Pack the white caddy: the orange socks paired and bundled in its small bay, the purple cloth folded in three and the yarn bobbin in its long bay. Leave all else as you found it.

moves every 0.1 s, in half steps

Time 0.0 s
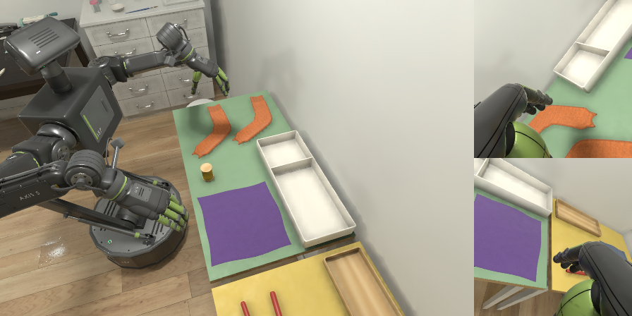C549 R446659339500600500600500491096t515488623i521606624m504606625r487607622l472604602e348622323 L470653458500600500400500509096t515512623i521394624m504394625r487393622l472396602e435651520

R499498503 L499498503
B501497502
B504491506
L497498499 B508481512
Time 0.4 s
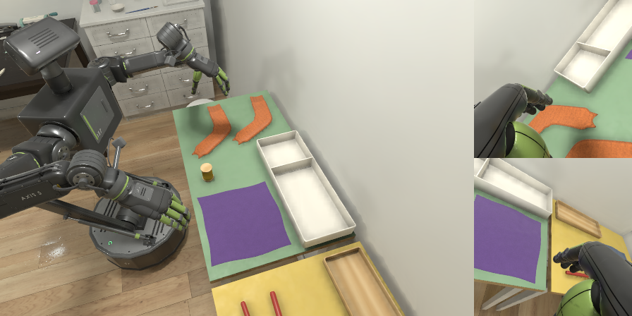C549 R448658338500600500600500492096t515488623i521606624m504606625r487607622l472604602e350622321 L470653458500600500400500508096t515512623i521394624m504394625r487393622l472396602e435650519

R500500496 B511472518
B515463524
B518456529
B521451533
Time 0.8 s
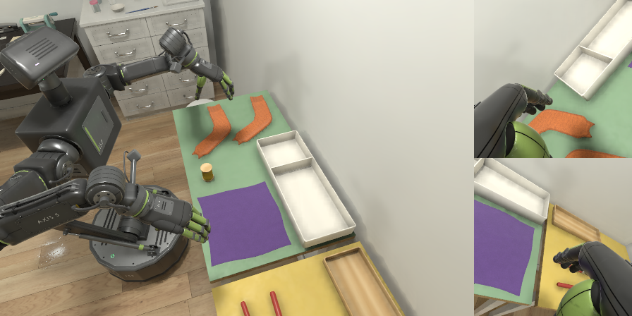C549 R462658328500600500600500500096t515488623i521606624m504606625r487607622l472604602e364622306 L475653449500600500400500500096t515512623i521394624m504394625r487393622l472396602e434650509

B523447535
B525443538
B525441539
B526440540
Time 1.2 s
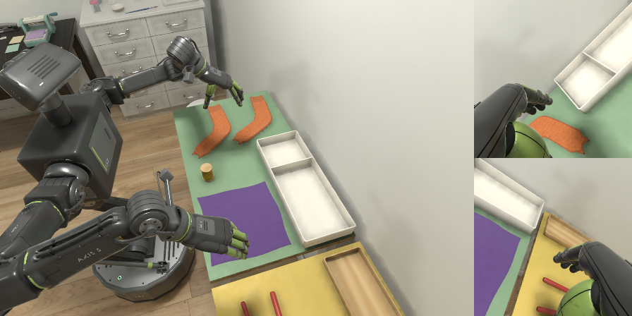C549 R485658317499600500599501512096t515488623i521606624m504606625r487607622l472604602e389622284 L483653439500600500401500488096t515512623i521394624m504394625r487393622l472396602e436650494

B525441539
B524444537
B522448534
B520453531
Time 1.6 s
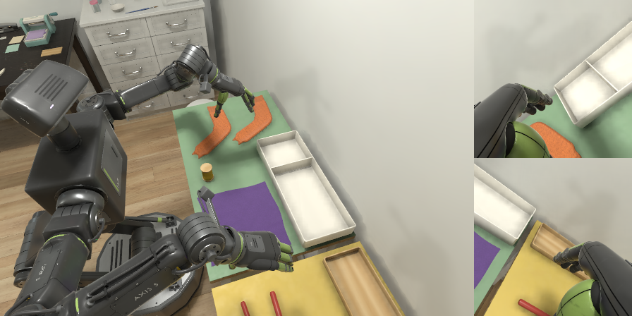C549 R507659309499600500597501523096t515488623i521606624m504606625r487607622l472604602e417621265 L492653429500600500403500477096t515512623i521394624m504394625r487393622l472396602e439651479

B517460526
B513468522
B510476516
B506485510
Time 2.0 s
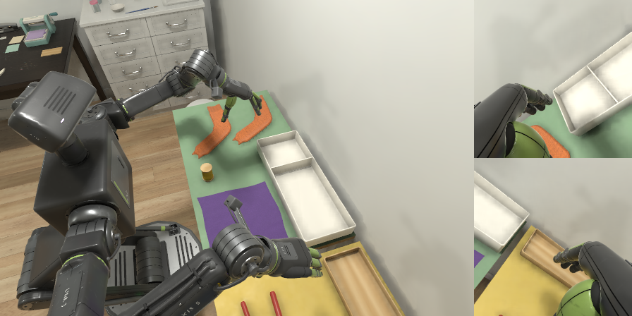C549 R519659305499600500596501528096t515488623i521606624m504606625r487607622l472604602e434621256 L497653425500600500404500472096t515512623i521394624m504394625r487393622l472396602e441651471

hold
hold
hold
hold
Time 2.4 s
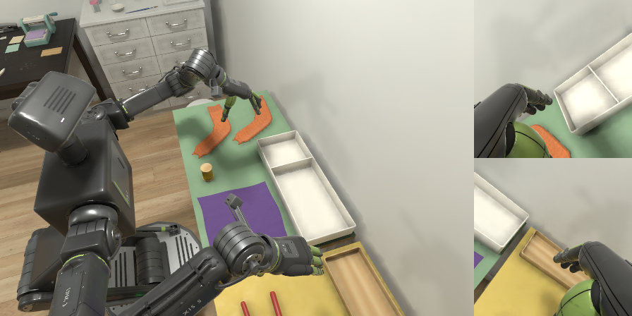C549 R520658306500600500596500529096t515488623i521606624m504606625r487607622l472604602e436621255 L497653426500600500404500471096t515512623i521394624m504394625r487393622l472396602e442651470

hold
hold
L498498501
hold
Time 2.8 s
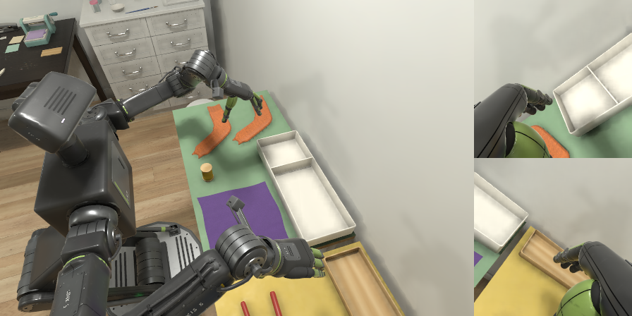C549 R520659305499600500596501529096t515488623i521606624m504606625r487607622l472604602e436622255 L498653425500600500404500471096t515512623i521394624m504394625r487393622l472396602e442650469

hold
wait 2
Lr500502500
Li501500500m501500500r500520501l501508504
Li502500500m502500500r501551487l503537506
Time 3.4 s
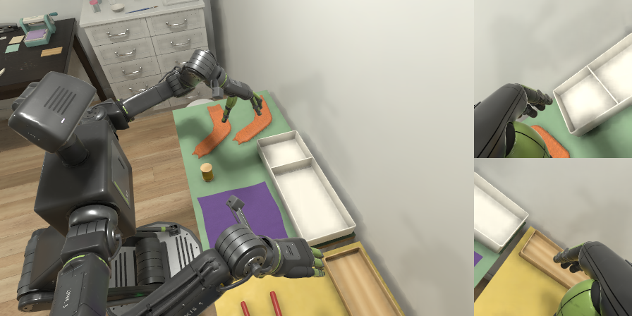C549 R520659305499600500596501529096t515488623i521606624m504606625r487607622l472604602e436622255 L498653425500600500404500471096t515512623i521394624m504394625r487399622l472397603e442651469

Li502500500r502562458l507561486
Lr502542447l506553460
Lr502515462l505527456
Ll501504474
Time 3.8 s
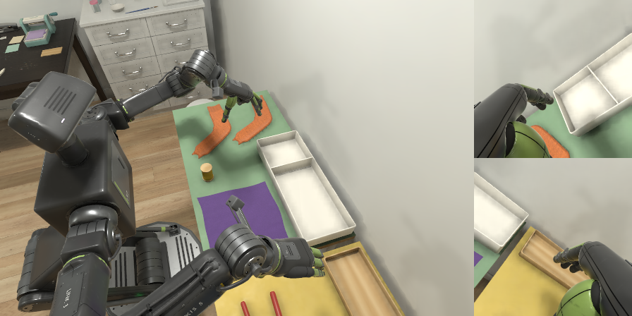C549 R520659305499600500596501529096t515488623i521606624m504606625r487607622l472604602e436622255 L498653425500600500404500471096t515512623i523394624m506394625r490460570l479462567e442651469

Ll500500491
Lr500500498
Rr500499500 Lr500500498l500500498
Ri501500500m501500500r500480501l501492504 Lr500500498l500500498
Ri502500500m502500500r501448487l503463506
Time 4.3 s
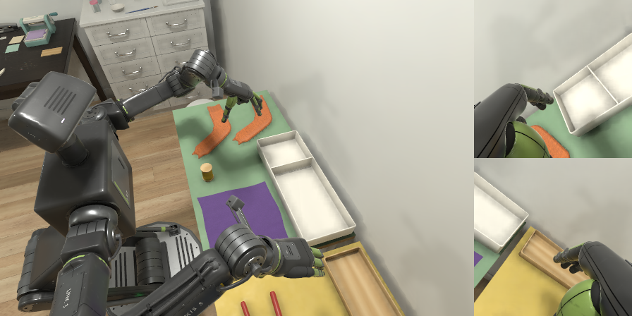C549 R520659305499600500596501529096t515488623i521606624m504606625r487605622l472604602e436622255 L498653425500600500404500471096t515512623i523394624m506394625r490460568l479462562e442651469

Ri502500500r502437457l507439486 Ll500500498
Rr502458447l506447460
Rr502486461l505473456
Rr501499487l501496474
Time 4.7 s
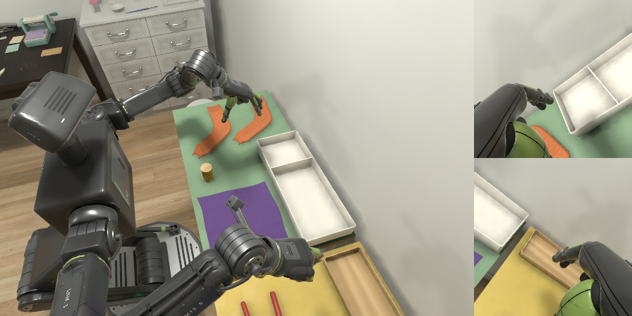C549 R520659305499600500596501529096t515488623i523606624m506606625r490540571l479538572e436622255 L498653425500600500404500471096t515512623i523394624m506394625r490460567l479461560e442651469

Rr500500498l500500491
R496500502t500505501i501493501m500494500r500500497l500501495 L497498504t500495501i501507501m500506500
R495512504503494492500t500512501i500485501m500488500 L500502513t500488501i500515501m500512500e492494511
R495526509506488484500t500513501i500486501m500488500 L502506528500498500500t500488501i500514501m500512500e478490528
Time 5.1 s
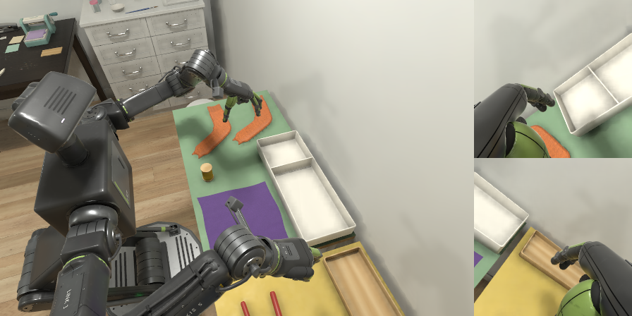C549 R520660306502600501595498531090t515493624i524597626m506600625r490540567l479539561e435624253 L498654426500600500404500471091t515507624i524403626m506400625r490460567l479461560e441650471

R492540511507484479500t500513500i500489500m500488500l500500499 L503510543t500487500i500511500m500512500e469484537
R489546514510480475500t500512500i500489500m500488500 L505512551500498500500t500488500i500511500m500512500e461480543
R491550518512478474500t500513500i500489500m500488500 L505514556t500487500i500511500m500512500e458480543
R493548521512480474500t500513500i500489500m501488500e510678488 L506514557499496498500t500487500i500511500m500512500e460480537
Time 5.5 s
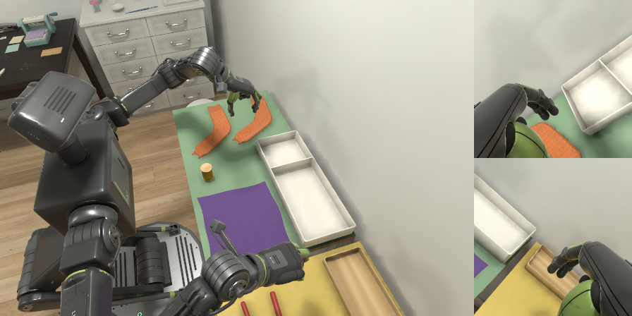C549 R519670309519598510588478543059t515509624i523582626m506585625r490540566l479539560e434649246 L499657436499600500405500470059t515491624i523418626m506416625r490460567l479461560e433646479

R489550532513480476500t500511500i500490500m501488500e510678511 L507516559t500489500i500510500m500512500e465496533
R486552545514478478500t500508500i500495500m500495500e500644522 L507516561t500492500i500505500m500505500e470508530
R487538564508482485500t500502500i500497500m500495500e503566516 L507516559500498500500t500498500i500503500m501505500e477514522
R487520578504488494500t500498500i500499500m500499500e514488502 L504514554500496500500t500501500m501500500
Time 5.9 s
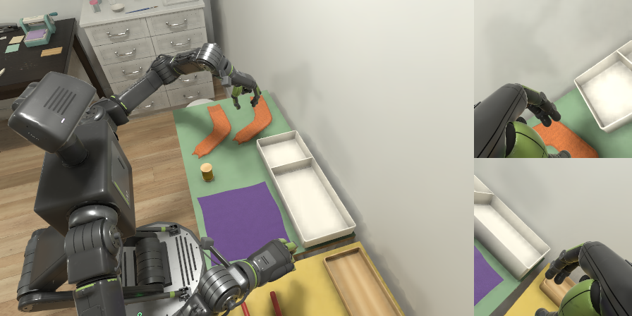C549 R518680319532592522576461553039t515520624i523573626m506575625r490540566l479539560e435677248 L501661449500600500405500468039t515480624i523427626m506425625r490460567l479461560e427647486

R486508580500492500500t500505499i500495499m500495499r500501499l500500499e531470505 L503512547t500497499i500504499m500504499r500499499l500499499
R486504571499496503500t500501500i500498500m500499500r500501500e548512525 L503510543t500498500i500501500m500501500l500499500
R488500566500496504500t500507499i500497499m500496499r500500499e559540543 L505510538500498500500t500496500i500502500m500502500
R488500566498496505500t500499500i500502500m500501500r500500501l501500500e563542552 L504510536t500500501i500499500m500500501
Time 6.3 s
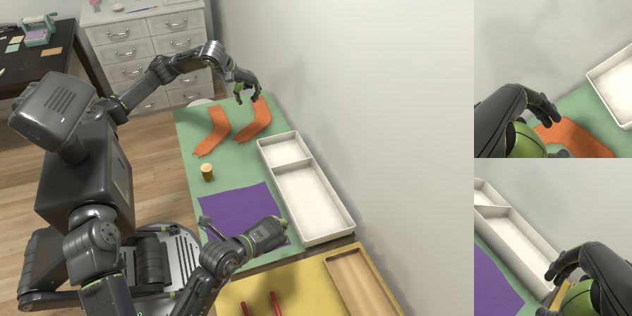C549 R515682336530593523574462556033t515522624i523570625m506571625r490540566l478539559e445678253 L503664459499600500406499466035t515478624i523429625m506428625r490459566l478461560e423649489

R486498580495498504500e573544567 L506510544499498498500
R484498599496496506500 L506514557499496498500t500501500
R482496609495496507500 L506518562
R480496610494496505500 L506518562500498500500
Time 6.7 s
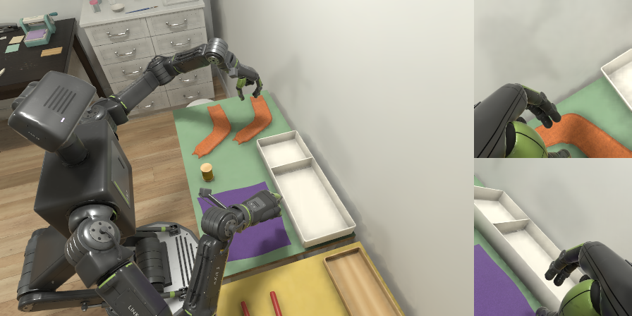C549 R513682353525594521574467559035t515522624i523572625m506572625r490540566l479539559e463686271 L504667468500600500407500464036t515479625i523428625m506428626r490459566l478460560e420652491

R481496607495496504500 L507514559
R480498605495494507500 L507514559502496499500
R481500607495494507500 L507516559
R481498607495496504500 L507516559499496498500
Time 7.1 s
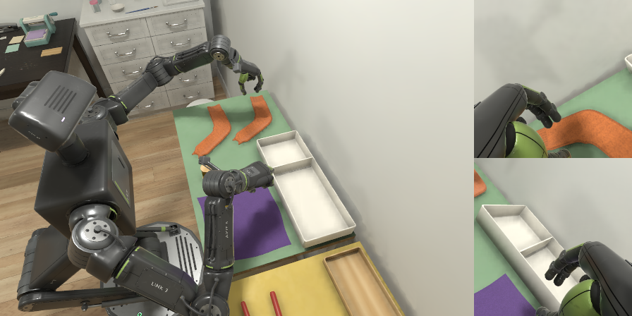C549 R508682380519597517573475564035t515521624i523572625m506572625r490540566l479539559e477687295 L507671483500600500407500462036t515479624i523428625m506428626r490459566l478460560e417654493

R481498607495496504500 L507516559
R482498604494496505500 L507516559500498500500
R482498604495496507500 L508514558502498499500
R482498604496496506500 L508514556502496499500
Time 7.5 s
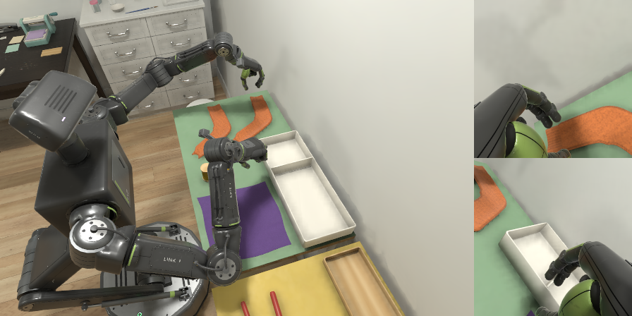C549 R505682404514598513572481567035t515521624i523572625m506572625r490540566l479539559e482683319 L509675497500600499408500460036t515479624i523428625m506428626r490459566l478460560e416655494

R482498604495494504500e505468591 L508516556
R482498604495494504500e500462587 L508516556500498500500
R482498604495496504500e491466591 L508516556500496500500
R481498603495496504500e483466593 L508518554502496499500
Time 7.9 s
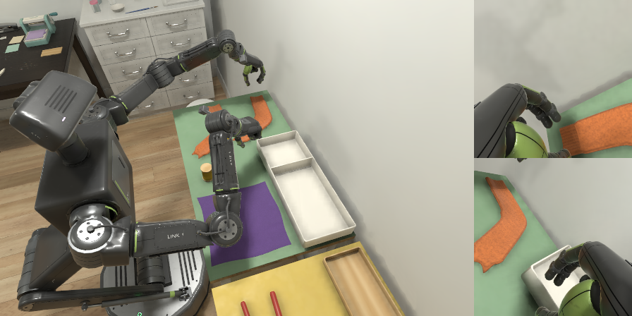C549 R501682425510599509570487570035t515521624i523572625m506572625r490540566l479539559e482676340 L510679509499600499409499459036t515479624i523428625m506428626r490459566l478460560e418656493

R482498604496496506500e481448585 L508526549
R482502604496496506500e479430579 L505538542502498499500
R486518594497496504500e476438565 L502546526
R488540579499496503500e475452554 L500550509
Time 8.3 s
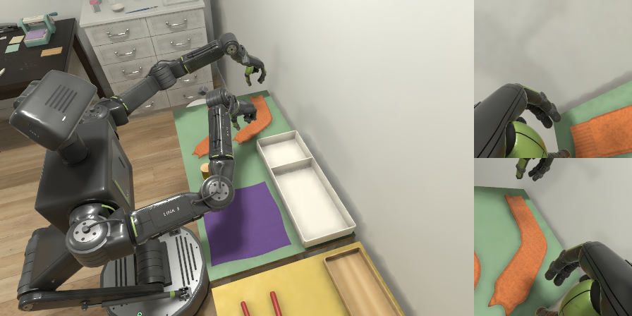C549 R497684451505600504568494573035t515521624i523572625m506572625r490540566l479539559e477662357 L512688520500600499410499457036t515479624i523428625m506428626r490459566l478460560e419658492

R493556546e486478527 L500544500
R500558513e500496500 L499532498
R501540497503500501500e505500491 L498516496
Re501502497
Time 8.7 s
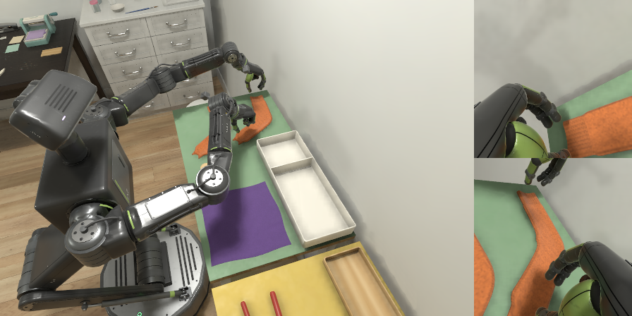C549 R496695457504600503567495574035t515521624i523572625m506572625r490540566l479539559e476659360 L512696521500600500410500457036t515479624i523428625m506428626r490459566l478460560e418662493

R498498496
hold
hold
hold
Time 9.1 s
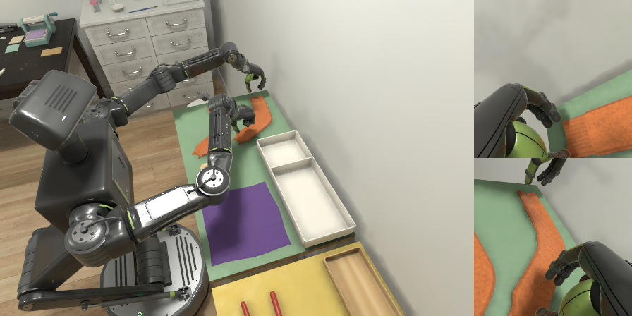C549 R496696457504600504567495574035t515521624i523572625m506572625r490540566l479539559e476660360 L512696521500600500410500457036t515479624i523428625m506428626r490459566l478460560e418662493

R498496496 L500494496
R499494494 L499492494
L497494495
hold
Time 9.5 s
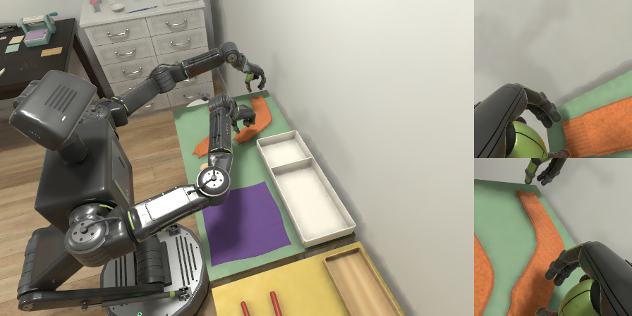C549 R496696456504600504567495574035t515521624i523572625m506572625r490540566l479539559e477660359 L512696520500600500410500457036t515479624i523428625m506428626r490459566l478460560e418662493

R497498499
hold
R499504498 L500504496
R498520496500504500500e499498503 L502518490
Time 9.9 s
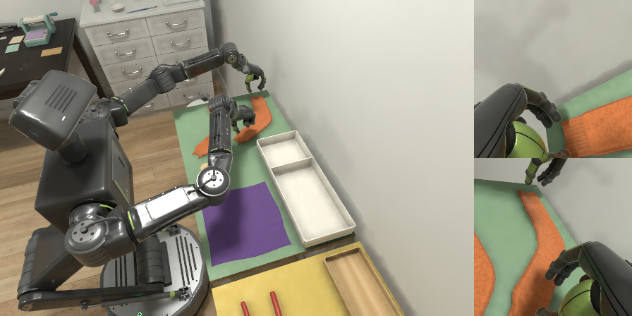C549 R496697456504600504568495573035t515521624i523572625m506572625r490540566l479539559e476660360 L512697520500600500410500457036t515479624i523428625m506428626r490459566l478460560e418662493

R496534497500506500500e499496503 L505534487500502500500
R496540497500506500500e498506501 L505542488
R496538497 L505540488499502498500
R496532497 L503532492
